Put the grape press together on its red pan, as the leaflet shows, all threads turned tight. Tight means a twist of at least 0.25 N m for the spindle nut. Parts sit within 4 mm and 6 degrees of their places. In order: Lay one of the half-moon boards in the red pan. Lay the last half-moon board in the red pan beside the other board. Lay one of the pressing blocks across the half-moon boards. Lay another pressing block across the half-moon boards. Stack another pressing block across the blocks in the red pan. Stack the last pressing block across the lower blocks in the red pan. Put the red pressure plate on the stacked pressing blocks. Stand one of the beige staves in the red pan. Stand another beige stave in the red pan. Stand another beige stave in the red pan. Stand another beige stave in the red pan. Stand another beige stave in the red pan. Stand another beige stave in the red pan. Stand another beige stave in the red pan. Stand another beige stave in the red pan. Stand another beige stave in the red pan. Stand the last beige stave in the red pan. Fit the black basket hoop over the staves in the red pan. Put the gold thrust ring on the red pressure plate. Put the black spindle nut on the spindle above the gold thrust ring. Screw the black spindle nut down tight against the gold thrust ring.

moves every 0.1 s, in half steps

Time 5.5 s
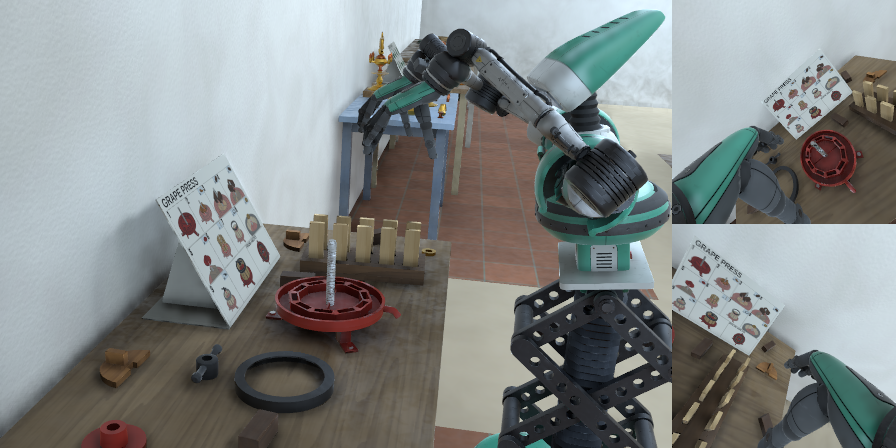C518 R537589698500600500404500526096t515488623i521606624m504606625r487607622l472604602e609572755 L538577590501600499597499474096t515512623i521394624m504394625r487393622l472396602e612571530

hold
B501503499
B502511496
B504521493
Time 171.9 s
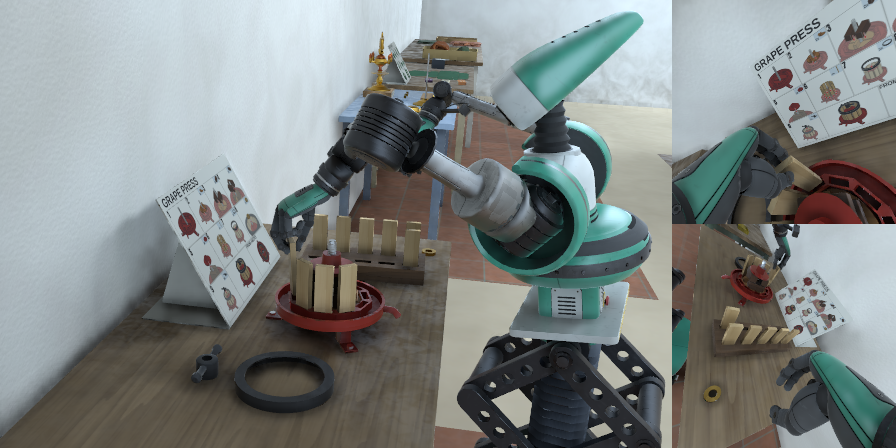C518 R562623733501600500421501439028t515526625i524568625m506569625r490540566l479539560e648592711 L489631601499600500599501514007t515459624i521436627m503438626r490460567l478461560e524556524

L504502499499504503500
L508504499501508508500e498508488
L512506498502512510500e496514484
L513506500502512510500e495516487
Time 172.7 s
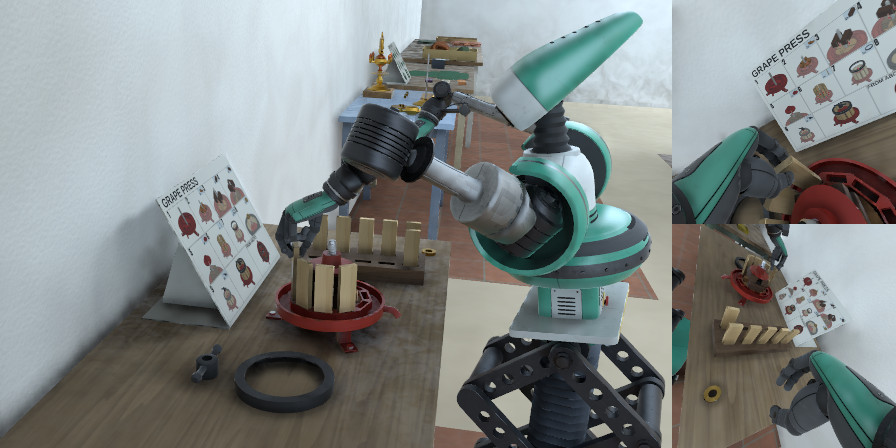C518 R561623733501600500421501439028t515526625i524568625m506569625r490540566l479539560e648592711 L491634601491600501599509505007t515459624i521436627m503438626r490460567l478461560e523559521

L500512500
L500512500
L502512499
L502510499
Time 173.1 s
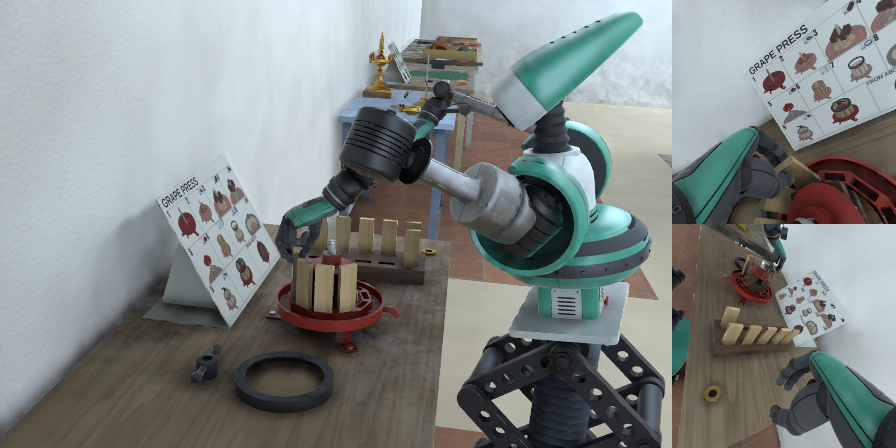C518 R561623733501600500421501439028t515526625i524568625m506569625r490540566l479539560e648592711 L491637601491600501600509505007t515459624i521436627m503438626r490460567l478461560e522560522

L500510500
L500510500
L499508498
hold
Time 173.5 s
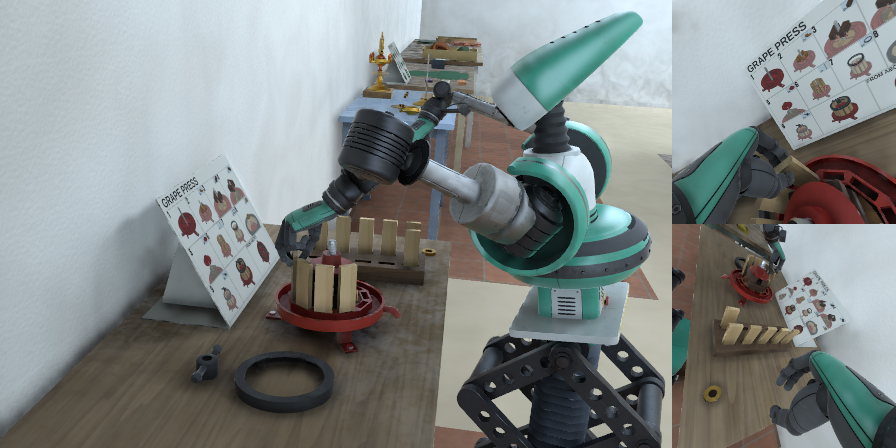C518 R562623733501600500421501439028t515526625i524568625m506569625r490540566l479539560e648592711 L491638601491600501599509505007t515459624i521436627m503438626r490460567l478461560e522561522

hold
R499500498500504500500t500499500i500501500 Lt499497498
R490502489500516500500m500501500 Lt499499499i500502499m500503499
R477504478500532500500 Lt500499500i500499500m500499500
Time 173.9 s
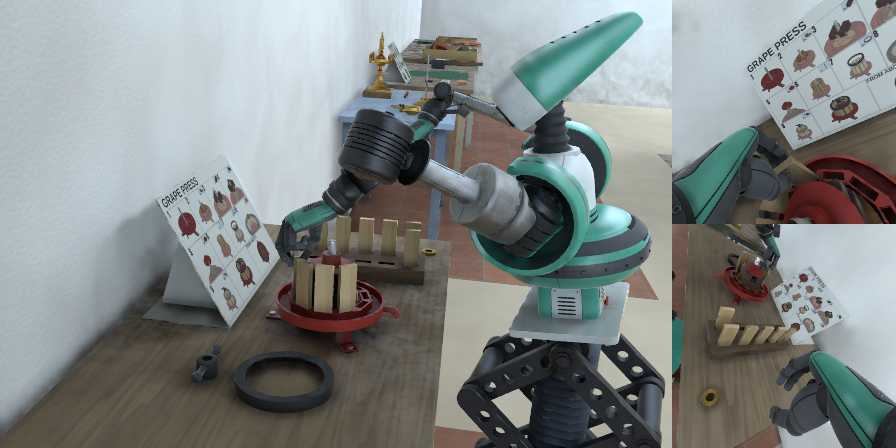C518 R561624732502600500418501443029t515525625i524569625m506569625r490540566l479539560e649592711 L491638601491600501599509505008t515461624i521437626m503439626r490460567l478461560e522561522

R468506469500548500500 Lt500499500
R461506463500558500500 Lt500501500i500498500m500497500
R457506458501564502500 Li499498500m500498500
R457508456501564502500 Lt500503500i499496500m499497500
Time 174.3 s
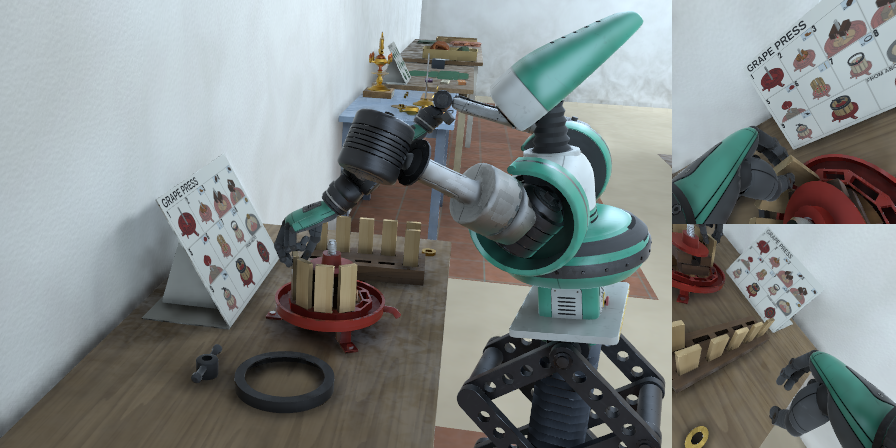C518 R552625724502600500401502486030t515525625i524569625m506570625r490540566l479539560e653592710 L491638601491600501600509505013t515462624i520434627m503435626r490460567l478461560e522561522

R457508456501564502500 Lt500512500i501493500m501492500
R455508459501566502500 L500496500t500512500i502496499m502493499
R455508457501566502500 L499474498i503500499m503497499
R457510456500566500500 L498452494500506500500i502502499m502502499
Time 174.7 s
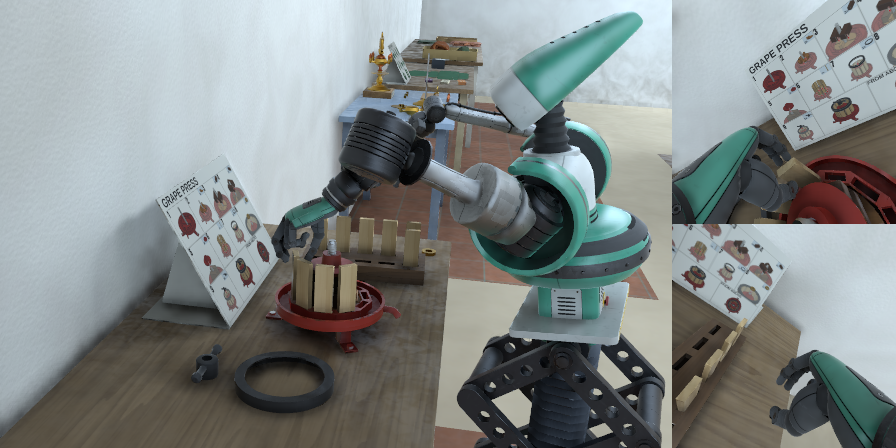C518 R542628715502600501406501533030t515525625i524569625m506570625r490540566l479539560e649593711 L491635601491600501600509505029t515474625i523430626m505429625r490460567l478461560e522561521

R457510456500566500500e433506514 L494448479499518498500e522490449
R457510458500566500500 L490456461499528498500m501502500e524516419
R455508457500566500500 L483464442499540498500i500501500e531548387
R455512457500566500500 L479472429499552496500e542576374
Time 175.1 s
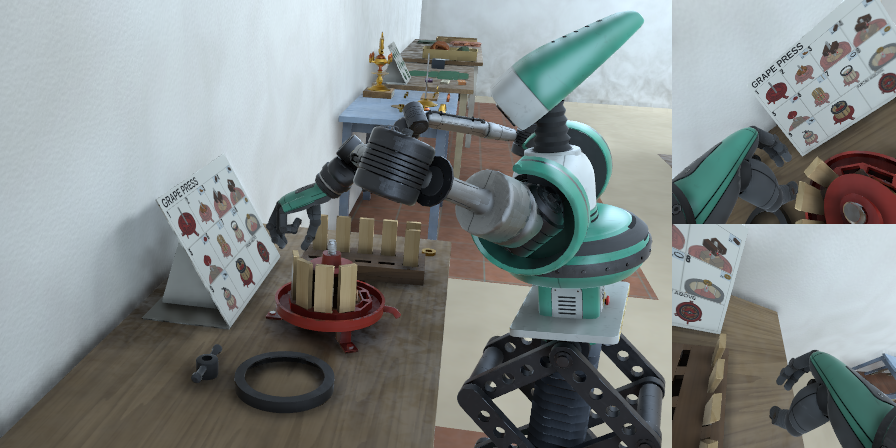C518 R533630707501600500432501573030t515525625i524569625m506570625r490540566l479539560e633594713 L489626592493600502598507480028t515474624i523432625m506431625r490460567l478461560e527564505

R455512457500566500500 L475478418499560496500e556592378
R455512459500566500500 L474482411499562496500e566584395
R457514458501566497500 L474486411497564497500e564574419
R458514460501566497500e389498464 L475488413497566499500
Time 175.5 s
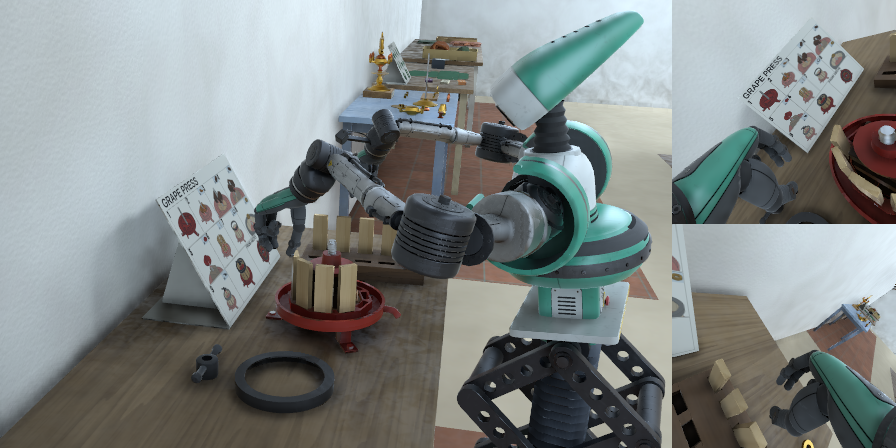C518 R523632698501600500474500596030t515525625i524569625m506570625r490540566l479539560e609597710 L483623574498600503579504439028t515474624i523432625m506431625r490460567l478461560e540581483

R461516463499560498500e405484462 L473494414497566499500
R465514468500552500500e422476462 L473494414497566499500
R474514475502540499500e441480466 L475496413496568499500
R481512482500530500500e458482473 L478494416496566499500
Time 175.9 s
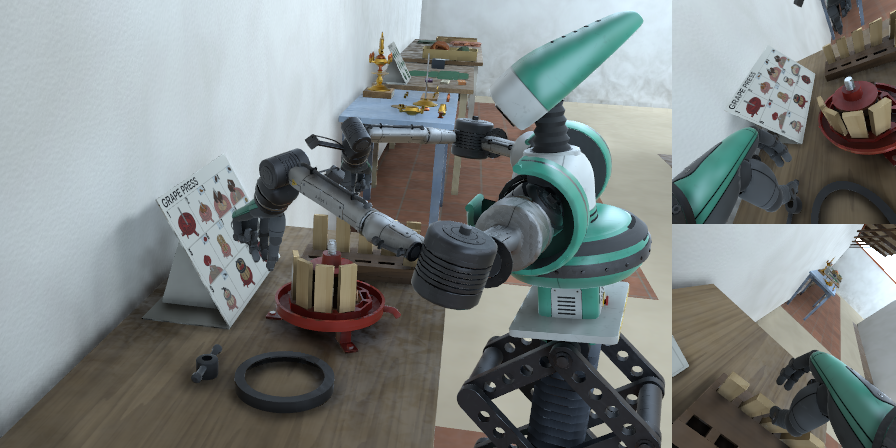C518 R517635692501600501506499600030t515525625i524569625m506570625r490540566l479539560e592593702 L478622558500600502547502412028t515474624i523432625m506431625r490460567l478461560e547589477

R490508491500516500500e477490485 L479496425496560501500
Re492496495 L483500434496554501500
L485506448496542499500
L488508462497530499500
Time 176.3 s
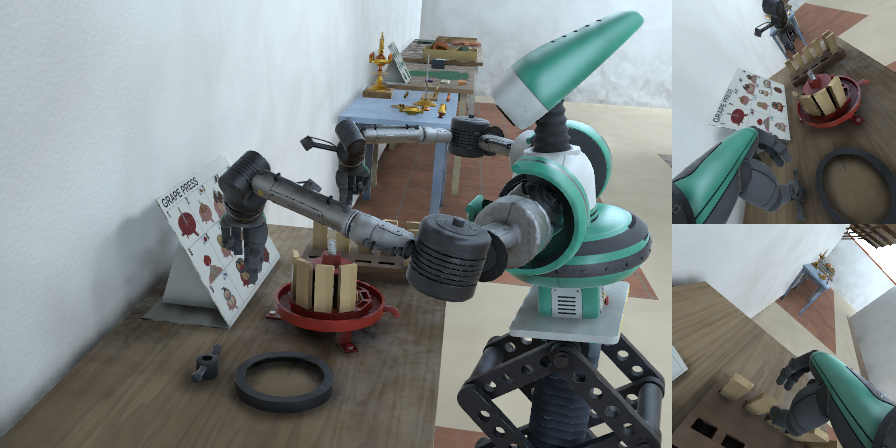C518 R516636691501600501513499599030t515525625i524569625m506570625r490540566l479539560e589591700 L474622543500600500508500400028t515474624i523432625m506431625r490460567l478461560e545587478

L494506479497518499500
hold
hold
hold
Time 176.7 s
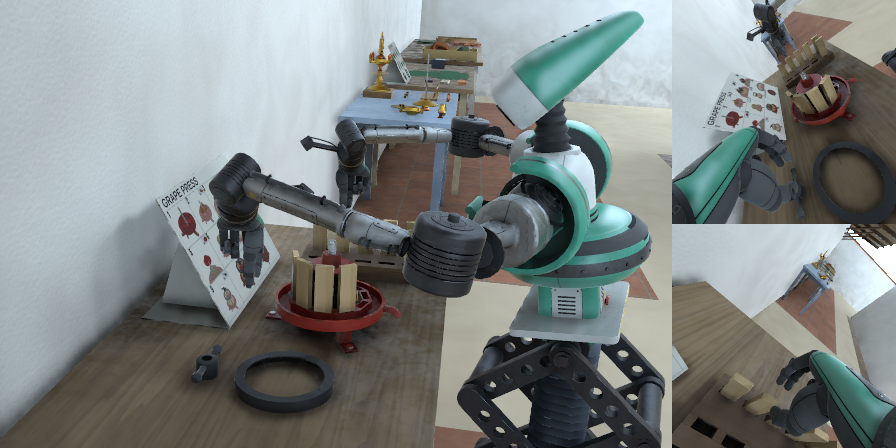C518 R516636691501600501513499599030t515525625i524569625m506570625r490540566l479539560e589591700 L474623541501600500502500400028t515474624i523432625m506431625r490460567l478461560e544586479

hold
hold
R502500499
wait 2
R501500502
hold
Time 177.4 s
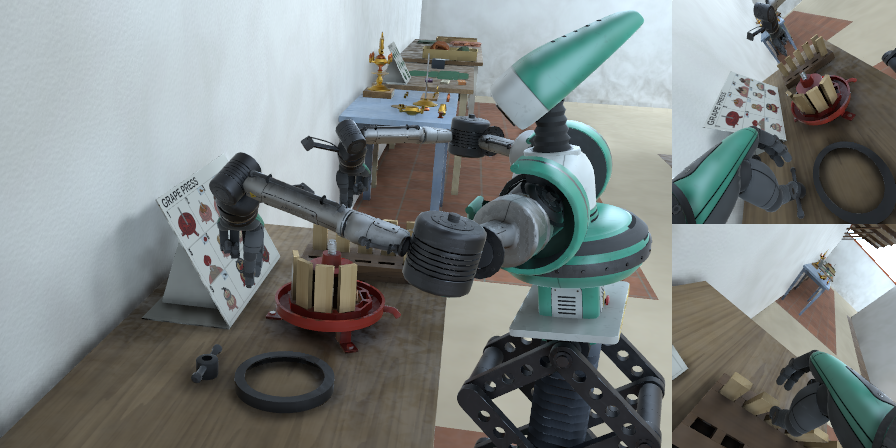C518 R516636691501600501513499599030t515525625i524569625m506570625r490540566l479539560e589592700 L474623541501600499502499400028t515474624i523432625m506431625r490460567l478461560e544586479

R500502500
R500512500500502500500e500496500
R499524498498504501500e500490500
R499532498e500488500
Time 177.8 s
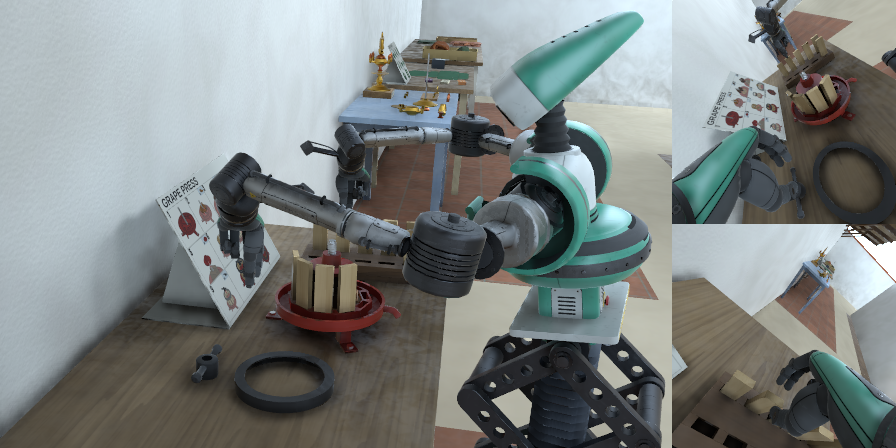C518 R516639691501600501514499599030t515525625i524569625m506570625r490540566l479539560e589591700 L474623541501600499502499400028t515474624i523432625m506431625r490460567l478461560e544586479

R500536500e500490500
R502532499e500492500
R502522499e500496500
R500510500e500500500
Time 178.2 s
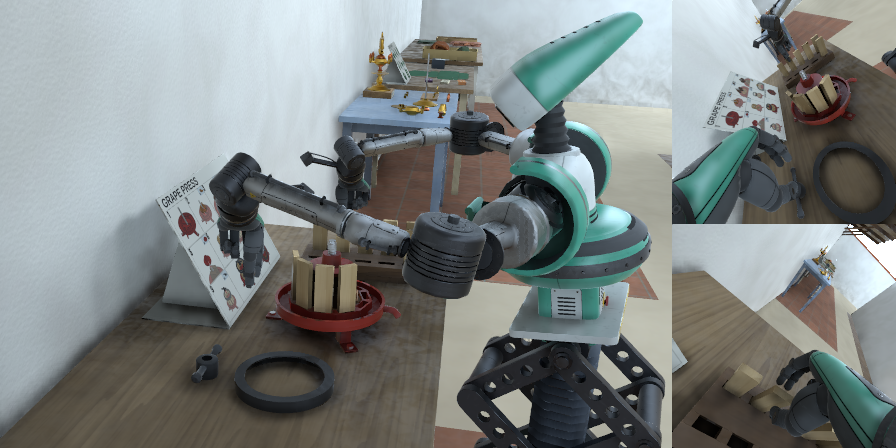C518 R516646691501600500514499599030t515525625i524569625m506570625r490540566l479539560e589589700 L474623541501600499502499400028t515474624i523432625m506431625r490460567l478461560e544587479

Re499496498
R500500500
hold
Rt501508500i498497500m498497501
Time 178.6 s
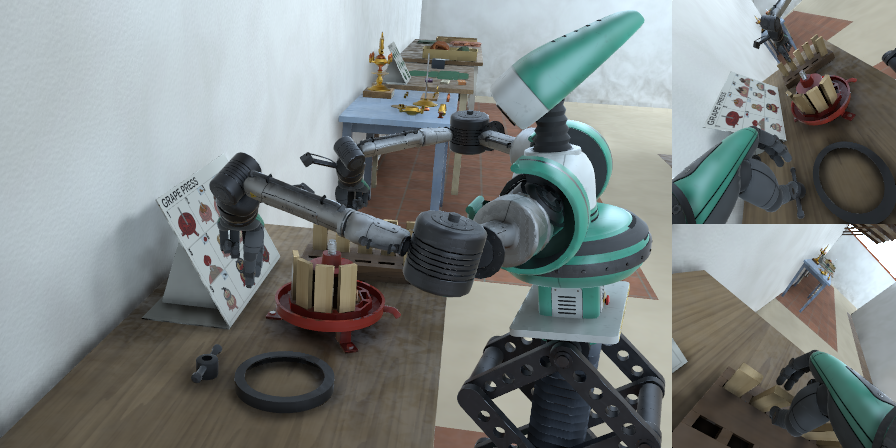C518 R516646691501600500514499599029t515525625i524569625m506570625r490540566l479539560e589589700 L474623541501600499503499400028t515474624i523432625m506431625r490460567l478461560e544586479

Rt500507500
Rt500507500i499497500m498497501
Rt501508499i500497500m499495499
Rt501509499i500497500m499495499
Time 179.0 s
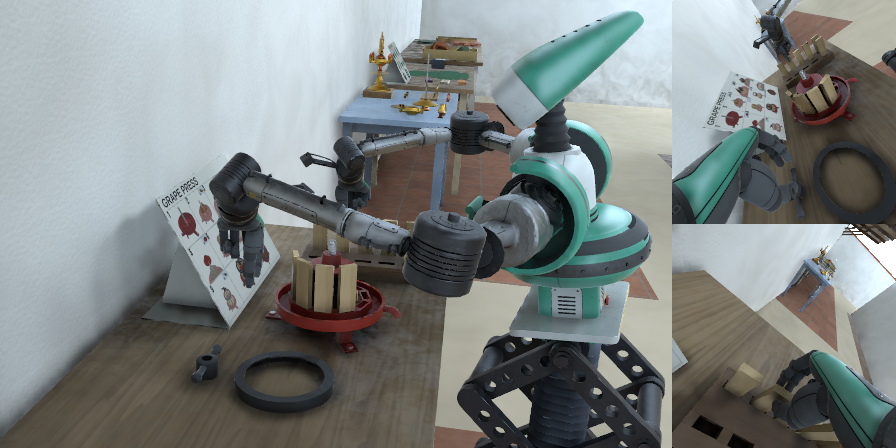C518 R516646691501600500514499599015t516535624i522565625m504564626r490540566l479539560e589589700 L474623541501600499502499400028t515474624i523432625m506431625r490460567l478461560e544586479

Rt501509499i500497500m500495499
Rt501506499i500497500m500495499
Rt501509498i500497500m500495499
Rt501512497i499497500m500495499
Rt500513496i499497500
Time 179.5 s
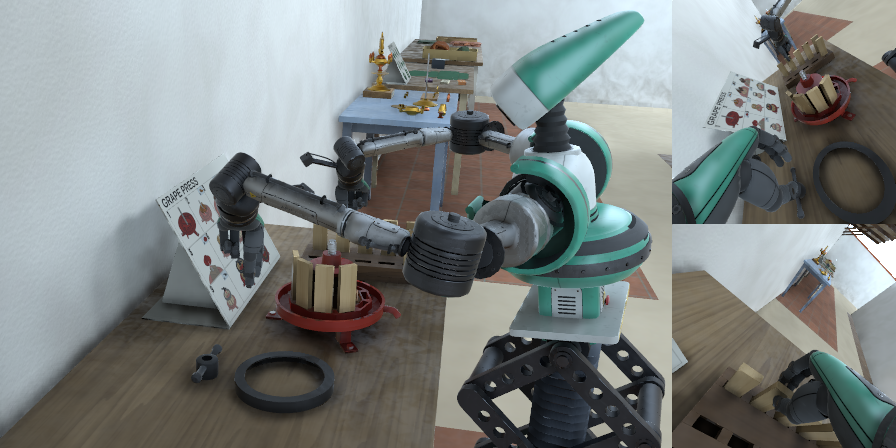C518 R516646691501600500514499599008t517540624i522563626m503562626r490540566l479539560e589589700 L474623541501600499502499400028t515474624i523432625m506431625r490460567l478461560e544586479

Rt499513496
Rt499512496
Rt499511496
R502496499
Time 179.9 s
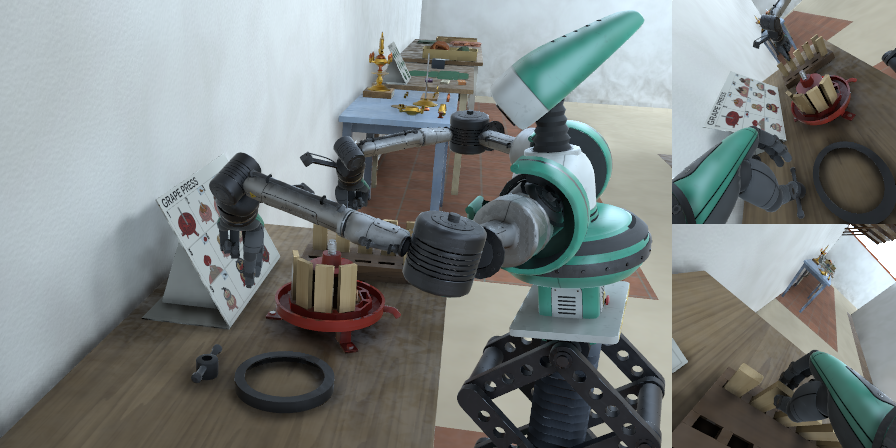C518 R516646691501600500514499599007t516541624i522564626m503563626r490540566l479539560e589589700 L474623541501600499502499400028t515474624i523432625m506431625r490460567l478461560e544586479

R502474499e499476498
R499450498e501452496
R502444489500496500500e502444493
R506454475500490500500e501450491
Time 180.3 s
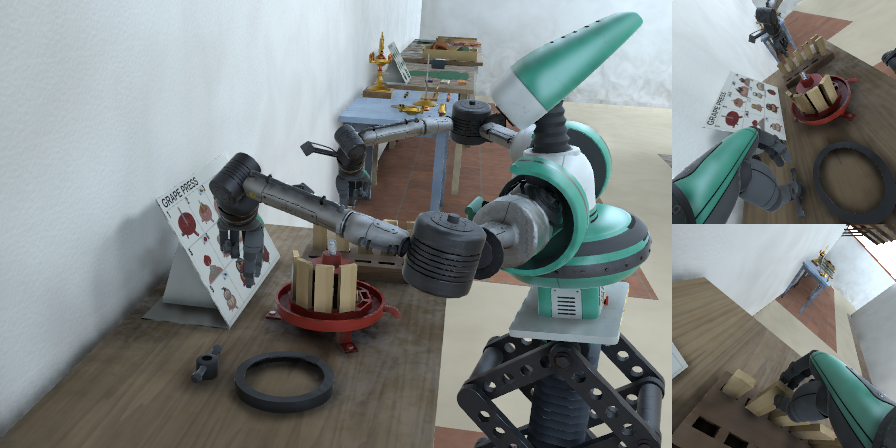C518 R516638690501600500513499599007t516541624i521564627m503563626r490540566l479539560e589581699 L474623541501600499502499400028t515474624i523432625m506431625r490460567l478461560e544587479

R510460452500484500500e500454489
R513462429500476500500e500452487
R517460407499466498500e500448481
R521456393499460498500e496452478
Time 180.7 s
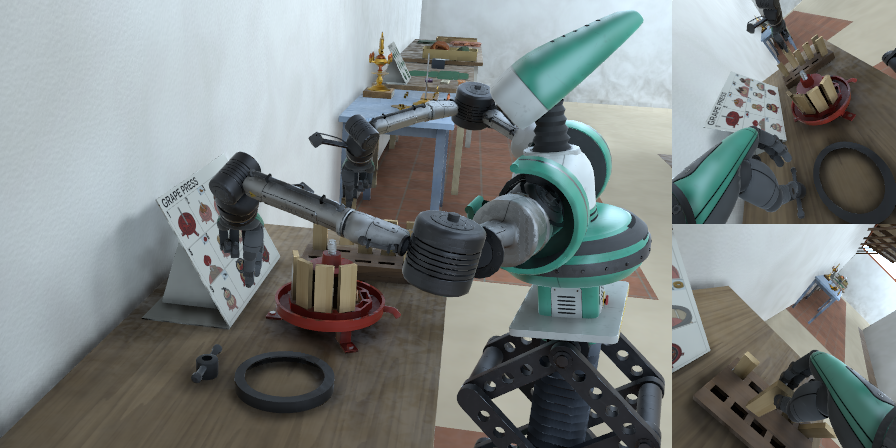C518 R518629676500600501496499600007t516541624i521564627m503563627r490540566l479539560e590570696 L474622541501600500502500400028t515474624i523432625m506431625r490460567l478461560e544586479

R522458386499460498500e494450472
R521458382500458500500e490452467
R521458382500458500500e485460465
R524460383499458498500e481472464
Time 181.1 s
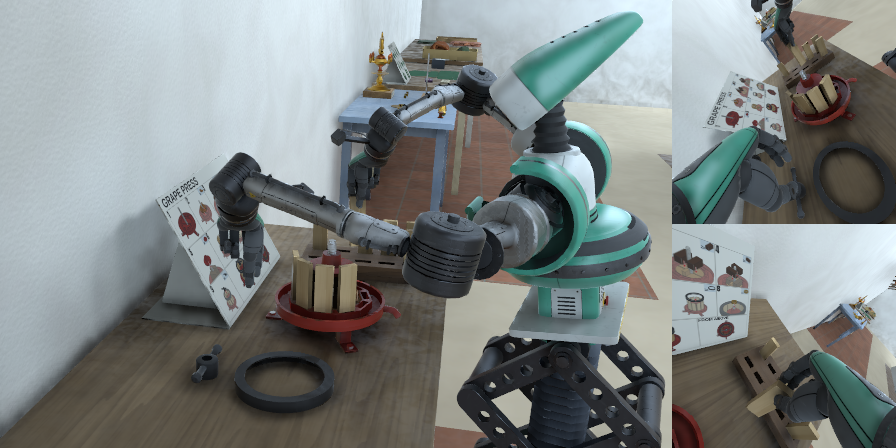C518 R522621652500600501466499594007t516541624i521564627m503563626r490540566l479539560e587561689 L474623541501600499502499400028t515474624i523432625m506431625r490460567l478461560e544586479

R523460381499458498500e478476463
R521464382499458498500e475476456
R519468381497456499500e473478450
R519476381497456499500e473482448
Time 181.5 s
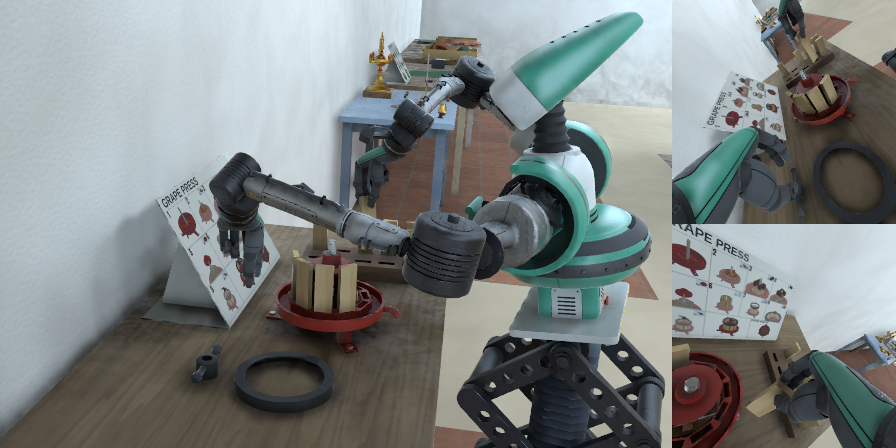C518 R527613626501600501439500579007t516541624i521564627m503563627r490540566l479539560e582556680 L474623541501600499502499400028t515474624i523432625m506431625r490460567l478461560e544587479

R515488384498456501500e470490445
R511504390498458501500e468498446
R503524408497464499500e467510455
R496542431497472499500e470516464
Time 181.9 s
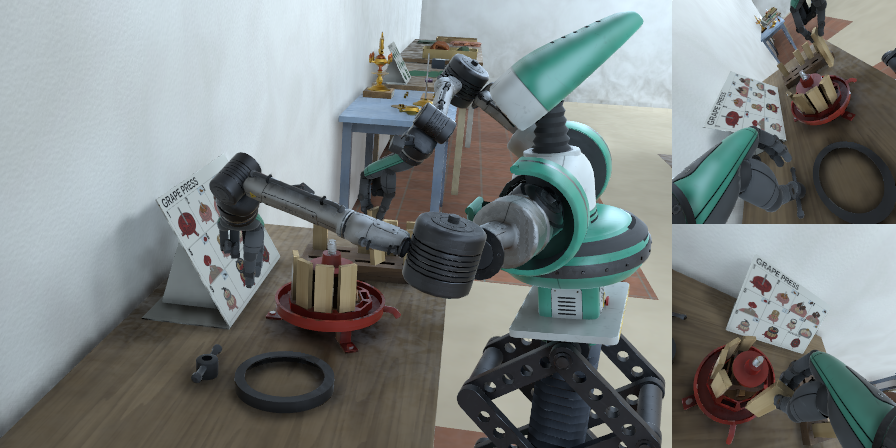C518 R529614603501600502418500557007t516541624i521564627m503563626r490540566l479539560e575555668 L474622541501600499502499400028t515474624i523432625m506431625r490460567l478461560e544587479

R491560457498480501500e468534477 L500500500
R486570478498486501500e471544489
R485566493
R485554501
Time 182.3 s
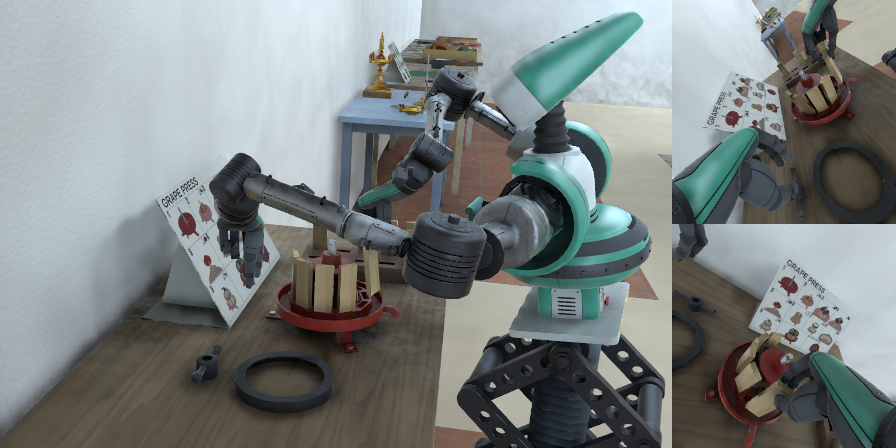C518 R526628597502600501412501548007t516541624i521564627m503563626r490540566l479539560e570562665 L474623541501600499502499400028t515474624i523432625m506431625r490460567l478461560e544587479

R492532503
hold
hold
hold
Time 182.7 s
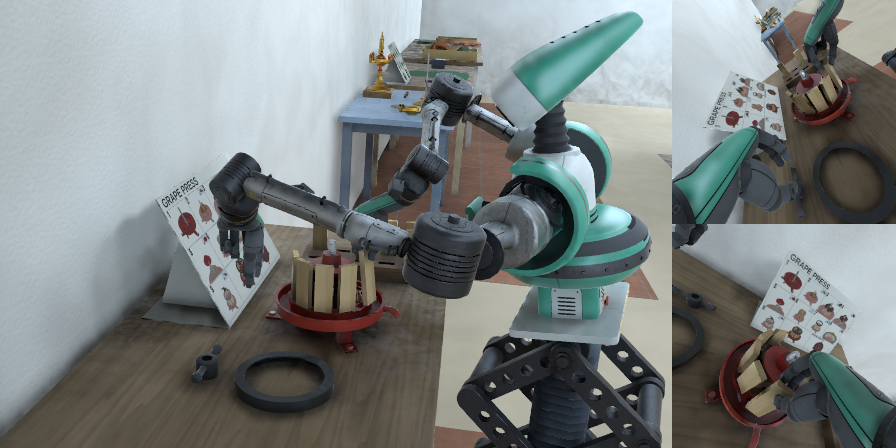C518 R525632597501600501412501548007t516541624i521564627m503563627r490540566l479539560e569564665 L474623541501600499502499400028t515474624i523432625m506431625r490460567l478461560e544587479

R500498500501498502500
R500498500503496508500
R502498499504494511500
R502500499505492513500
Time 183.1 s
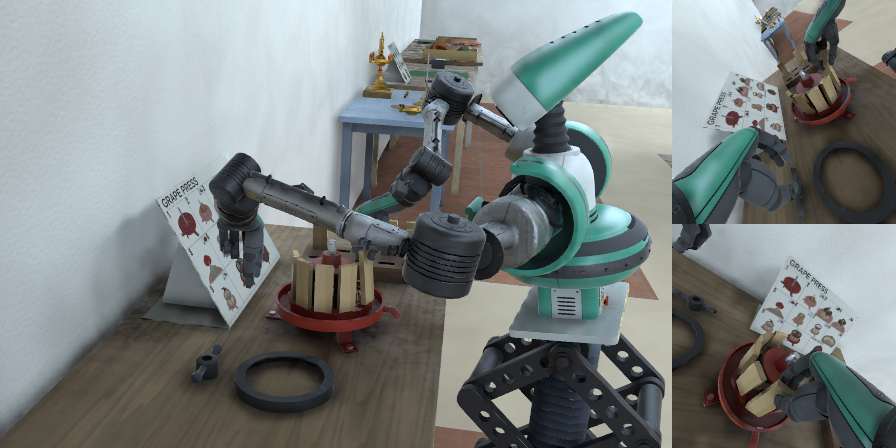C518 R525632597498600502411497546007t516541624i521564627m503563627r490540566l479539560e569563665 L474623541501600499502499400028t515474624i523432625m506431625r490460567l478461560e544587479

R502504499505492513500
R502504499504494511500
R502504499503496508500
R500504500
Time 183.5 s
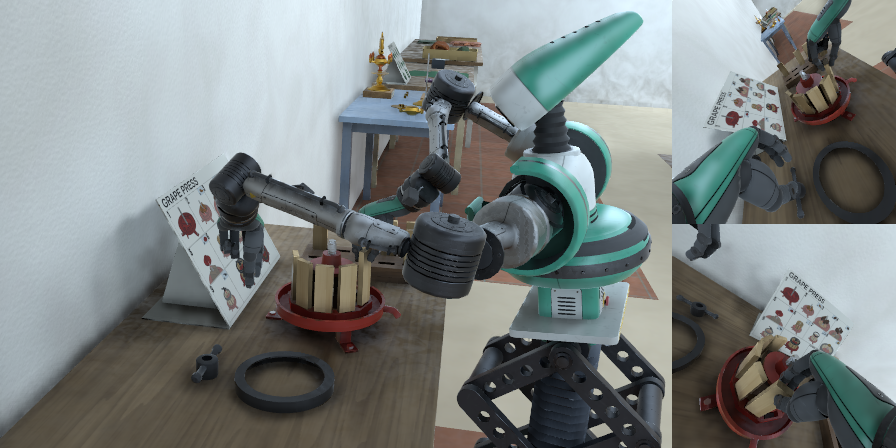C518 R525632597488599505410487541007t516541624i521564627m503563627r490540566l479539560e569562664 L474623541501600499502499400028t515474624i523432625m506431625r490460567l478461560e544587479

R500506500
R500508500
R500510500
R501510502
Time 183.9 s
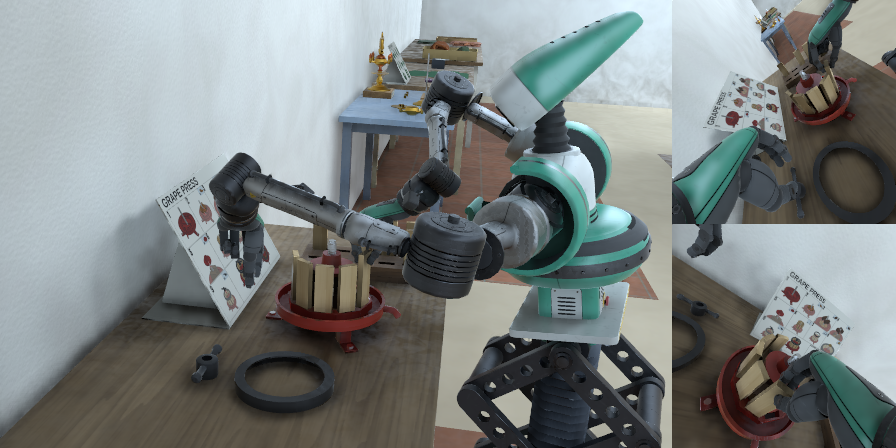C518 R525634597488599506410487541007t516541624i521564627m503563627r490540566l479539560e569563664 L474623541501600499502499400028t515474624i523432625m506431625r490460567l478461560e544587479

R503510501
R502510499
R500512500
R500512500
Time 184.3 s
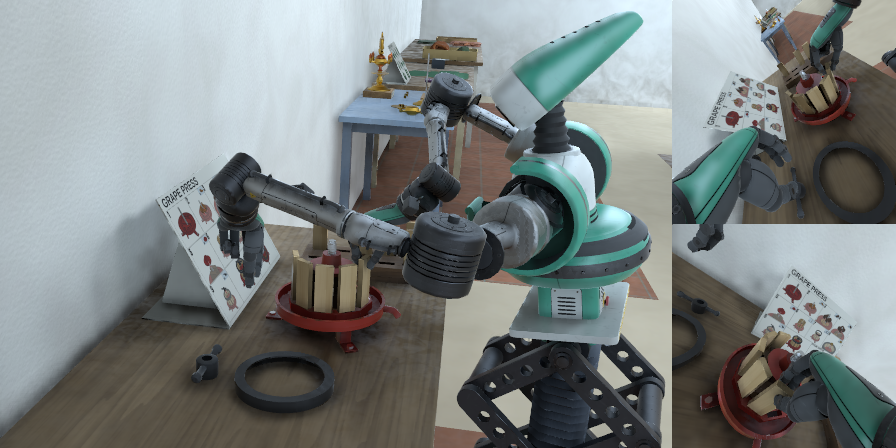C518 R525637597488599506410487541007t516541624i521564627m503563627r490540566l479539560e568564664 L474623541501600499502499400028t515474624i523432625m506431625r490460567l478461560e544587479

R500510500
hold
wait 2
Rt499501499i500498499m500497499 Lt500501500i500499500m500499500
Rt500501500i500499500m500499500
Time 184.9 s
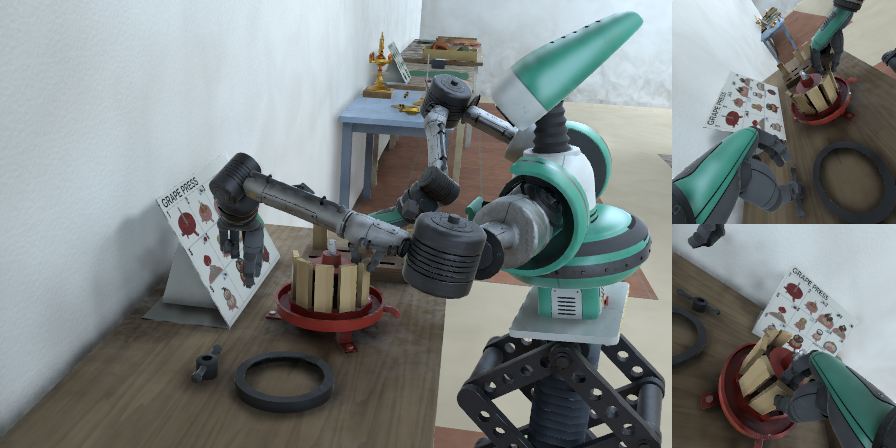C518 R525638597488599506410487541008t516540624i522564626m503563626r490540566l479539560e568565664 L474623541501600499502499400029t515475624i523432625m506431625r490460567l478461560e544587479

Rt500499500i500501500m500501500
Ri500502500m500502500
Rt500499500i500503500m500503500
Rt500498500i499503500m500503500
Rt500488500i500506500m501507500
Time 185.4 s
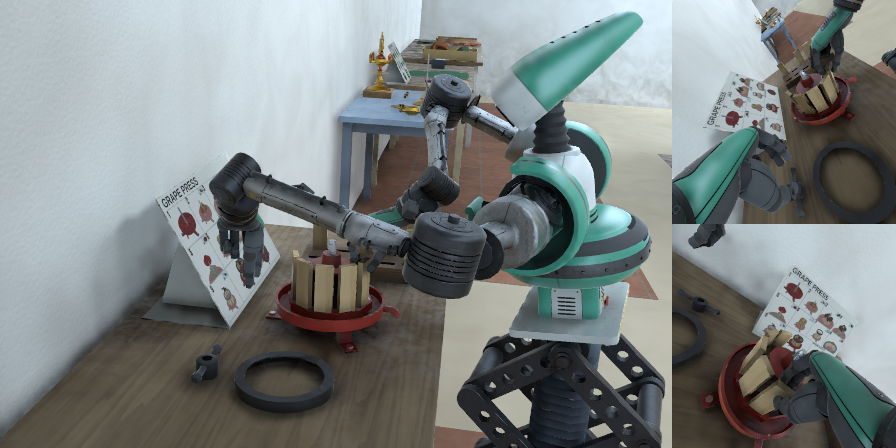C518 R525638597488599506410487541013t516539625i521568627m503566627r490540566l479539560e568565664 L474623541501600499502499400030t515475625i523431625m506430625r490460567l478461560e544587479

R500496500t499487500i501505499m502506499 L504498505
R503468501i502501499m502502499e511480507 L518498527
R505436507500498500500i502497499m502498499e522466513 L534496554500502500500
R510416522500494500500t500498500e535464538 L552492579
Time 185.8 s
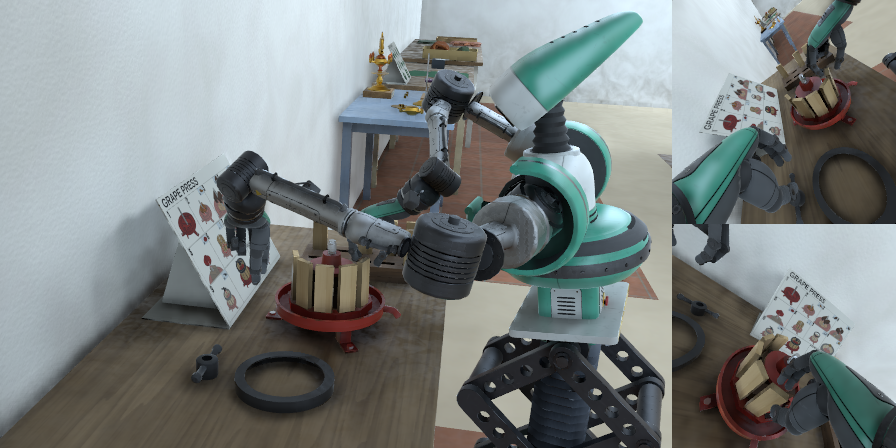C518 R525631598488599506409487540029t515526624i523570626m505570626r490540566l479539560e570561665 L477622546501600499502499400030t515475625i523431625m506430625r490460567l478461560e544587479

R517414541500490500500e546470558 L563490598500504500500
R526422565500486500500e565476585 L568490607
R531430587499480498500m500499500e585490605 L567490610503504501500
R539446603501476497500e605508619 L569490609502504499500
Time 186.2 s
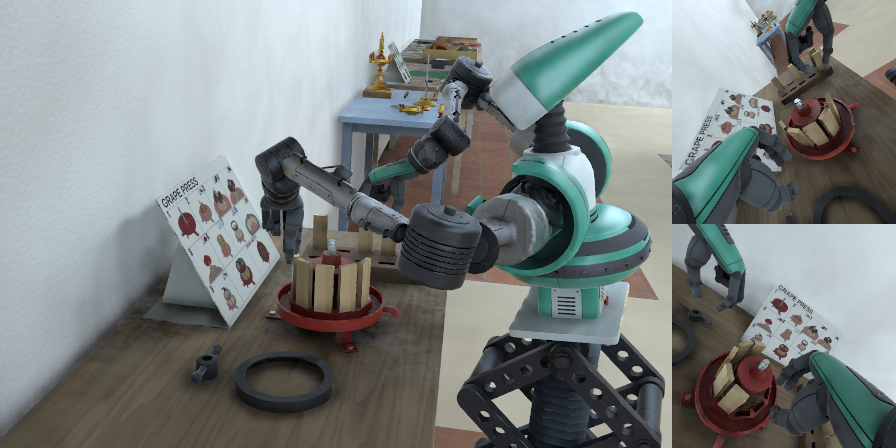C518 R530615610488599504406487531028t515526625i523569625m506569625r490540566l479539560e583556682 L491620568500600499499499400030t515475624i523431625m506430625r490460567l478461560e541584481

R543460614501474496500e623532622 L569492609502504499500
R545470620501472496500e639552614 L570490611502504499500
R546480622501472496500e652566596 L569492609502504499500
R547488623501472497500e663576573 L569492609502504499500e464444560
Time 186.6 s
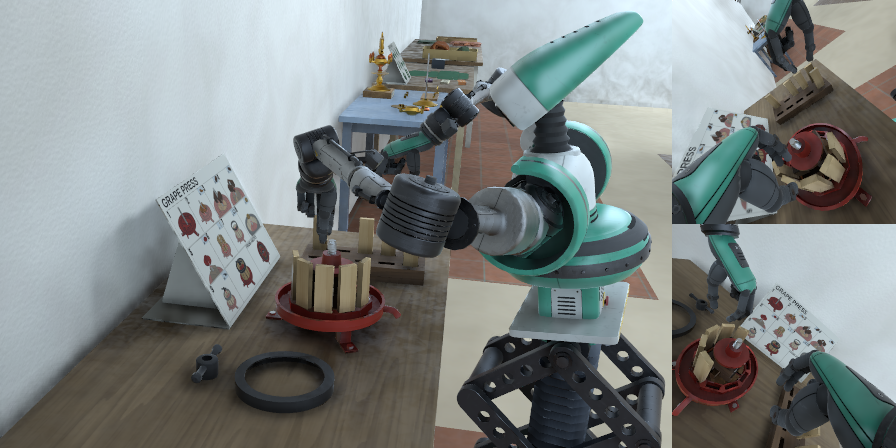C518 R540608635490600502401490511028t515525625i523569625m506568625r490540566l479539560e612566706 L506619591500600499496499400030t515475624i523431625m506430625r490460567l478461560e534575490

R547494623501472497500e662584548 L571492608502504499500
R547498623501472497500e654582521 L571492608501504502500
R547500623501472496500 L569494609503504501500
R547504623501472496500 L569496609502504499500
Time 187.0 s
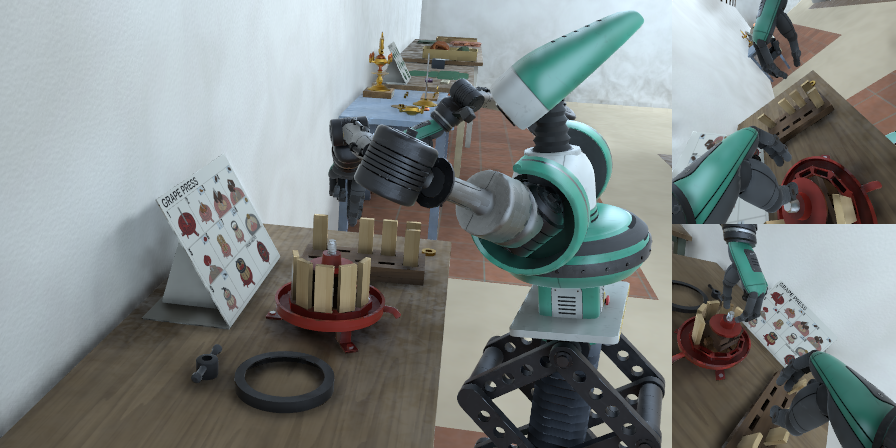C518 R550608661493600499401493490028t515525625i523569625m506568625r490540566l479539560e645583711 L521618613500600499493499400030t515475624i523431625m506430625r490460567l478461560e527562507

R545506624503472497500 L567496608502504499500e482452604
R545508624503470497500 L569500609502504499500e491452612
R547510623503470497500 L569504609e499460615
R547510623503470497500 L569508609502504499500e504470618
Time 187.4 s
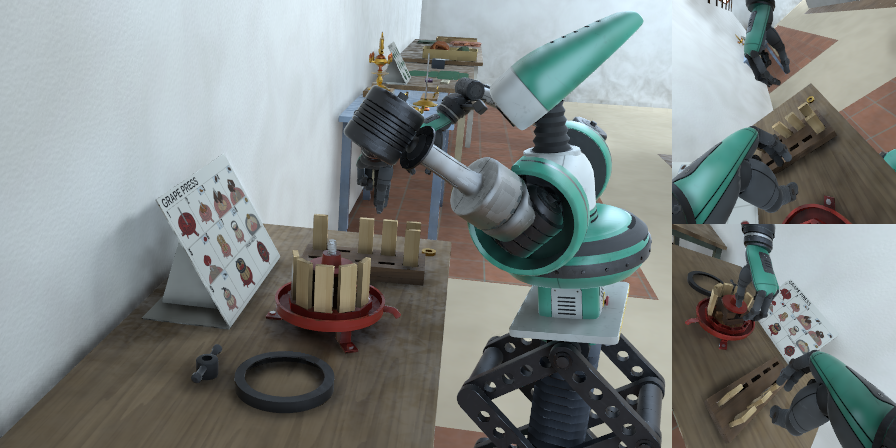C518 R561610687495600498405494469028t515525625i523569625m506568625r490540566l479539560e663593706 L535618636500600499491499400030t515475624i523431625m506430625r490460567l478461560e525553530

R546512622502472495500 L569514609e513476619
R546512622502472495500 L567522608503504501500e520484620
R546514622503470497500 L563534603503504501500e525496616
R546514622505470496500 L555546587
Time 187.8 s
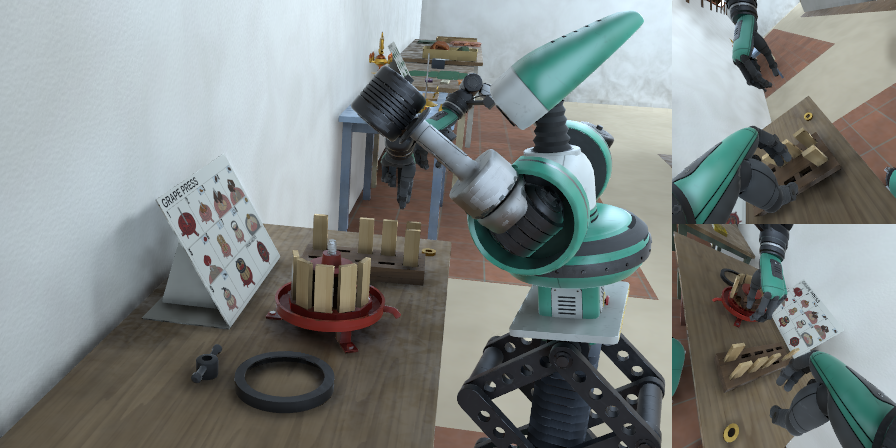C518 R570612709497600498412496452028t515525625i523569625m506568625r490540566l479539560e665595705 L548622656500600499488499401030t515475624i523431625m506430625r490460567l478461560e528550556

R545516620505470496500 L542556568
R543518618505472496500 L525556544503502501500
R542520617505472496500 L512552521
R539522607504474494500 L503532508
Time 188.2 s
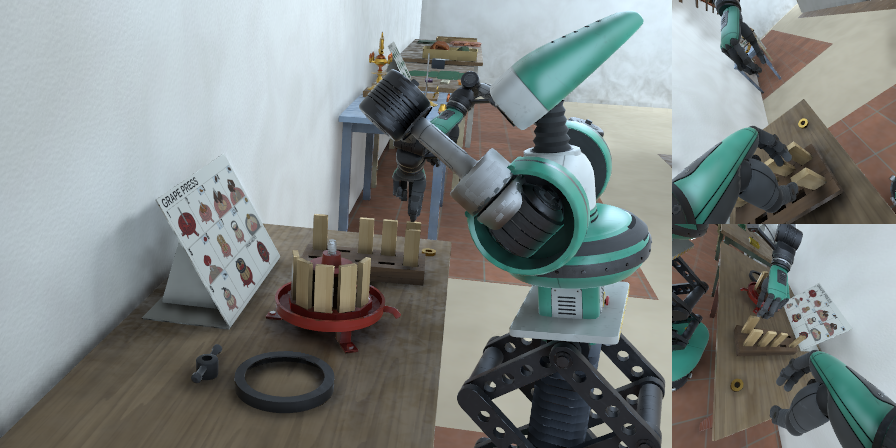C518 R581617738499600499426498433028t515525625i523569625m506568625r490540566l479539560e659592708 L556635668500600499486499401030t515475624i523431625m506430625r490460567l478461560e532553569

R533524592503476497500
R525528570503482497500
R518530549505488496500
R507518525
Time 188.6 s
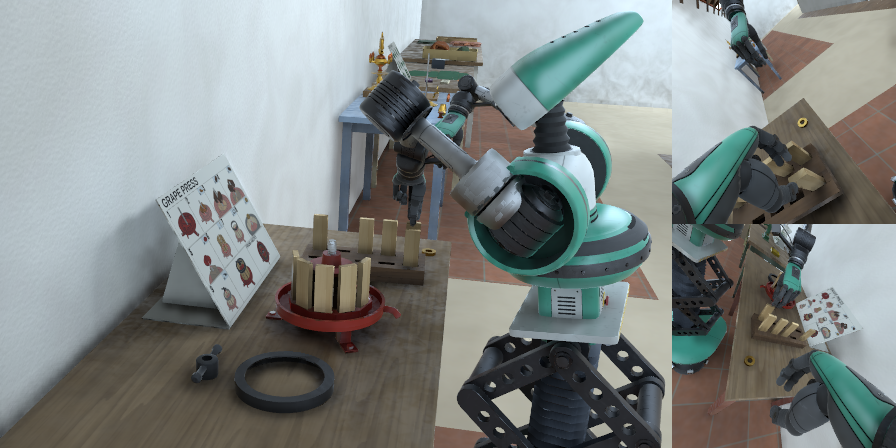C518 R587622754500600499436500424028t515525625i523569625m506568625r490540566l479539560e649589711 L556636669500600499486499401030t515475624i523431625m506430625r490460567l478461560e532553570

R503506508
hold
hold
hold
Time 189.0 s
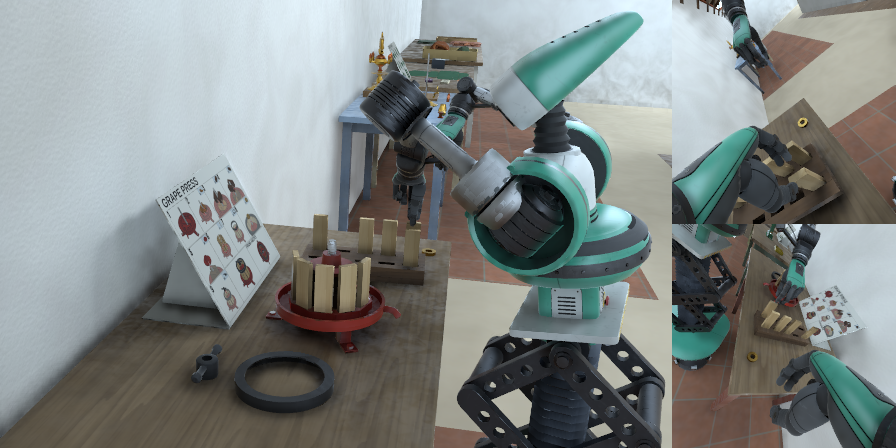C518 R588623755501600501436501423028t515525625i523569625m506568625r490540566l479539560e648589711 L556636669500600500486500401030t515475624i523431625m506430625r490460567l478461560e532553570

hold
R497500499
hold
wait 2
L500514500499498498500e506496506
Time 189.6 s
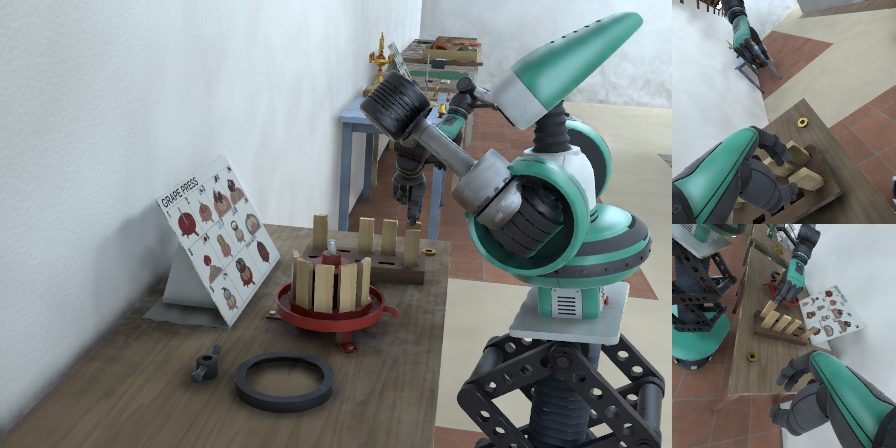C518 R588623755501600501436502423028t515525625i523569625m506568625r490540566l479539560e648589711 L556636669500600500486500401030t515475624i523431625m506430625r490460567l478461560e532553570

L497530499499496498500e509498512
L497538499e500510513
L499538498e491522510
R498498501 L499532498e488524507
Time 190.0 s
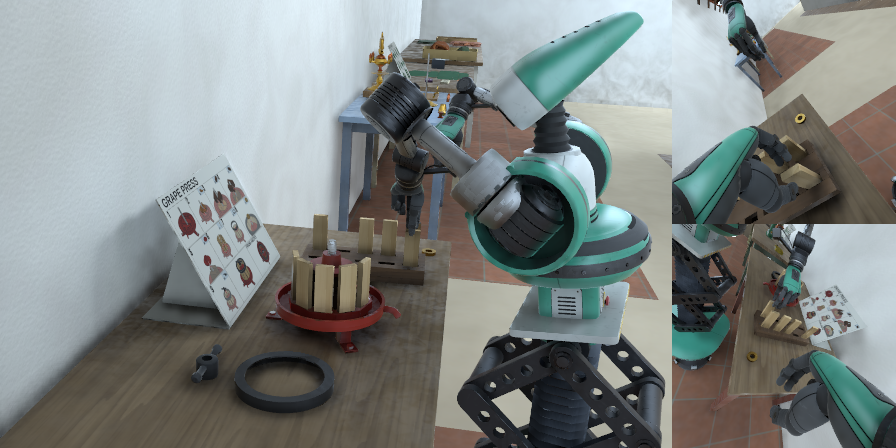C518 R588623755501600501436502423028t515525625i523569625m506568625r490540566l479539560e648589711 L556643668501600499488499401030t515475624i523431625m506430625r490460567l478461560e532555572

L500524500e491518505
L500510500e497508503
R502500499 Le499504503
hold
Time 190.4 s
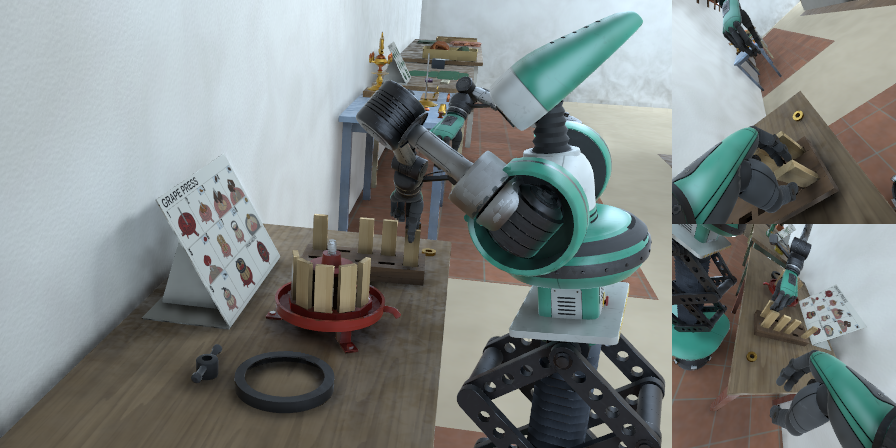C518 R587623755502600501436502423028t515525625i523569625m506568625r490540566l479539560e648589711 L556646668501600499488499401030t515475624i523431625m506430625r490460567l478461560e530558573

hold
Lt501492500i498503500m498503501
Lt500493500i499503500
Lt500493500i499503500m498504500
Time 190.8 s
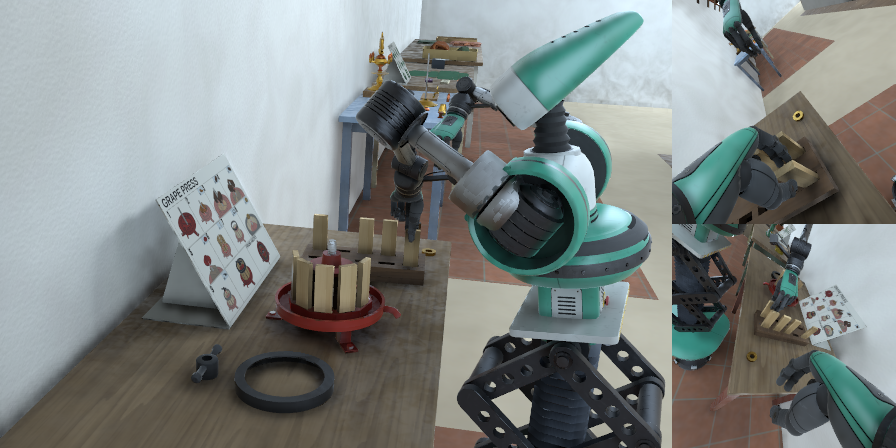C518 R587623755502600501436502423028t515525625i523569625m506568625r490540566l479539560e648589711 L556646668501600499488499401022t515470625i522433625m505432626r490460567l478461560e530558573

Lt501492499i500503500m499505499
Lt501492499i500503500m499505499
Lt502492499i500503500m500505499
Lt501493499i500503500m500505499
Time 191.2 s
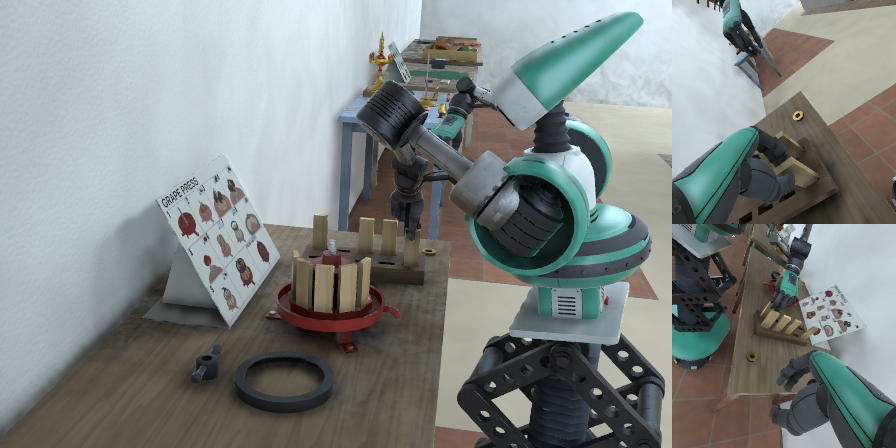C518 R587623755501600501436502423028t515525625i523569625m506568625r490540566l479539560e648589711 L556646668501600499488499401010t516462624i522436626m504438625r490460567l478461560e530558573

Lt501491498i500503500m500505499
Lt500490498m500505499
Lt500488497i499503500
Lt500487496
